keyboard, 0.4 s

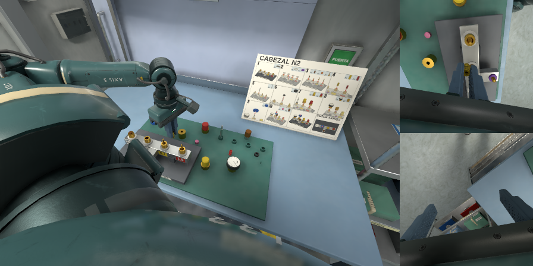R 386 233 -14, 0 100 0, -68 0 73, 110. L -93 406 398, 0 100 0, -63 0 -77, 10. Base. Head 47 46. Camera 563, 0 72 70, 100 0 0

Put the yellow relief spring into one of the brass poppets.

L> a30 f5 w2 x3
